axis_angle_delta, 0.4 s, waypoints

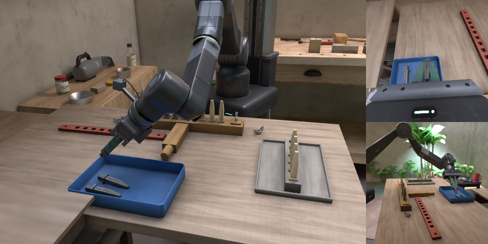R 763 88 93, 29 -65 -70, -92 -40 0, 13. Base. Camera 1161 692 469, -68 -61 -41, -65 76 -4

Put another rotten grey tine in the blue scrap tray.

position: 0.0 0.0 -1.6; rotation: 0.58 0.65 0.50 0.1; gripper: 0.0
base: 0.0 0.0 0.0
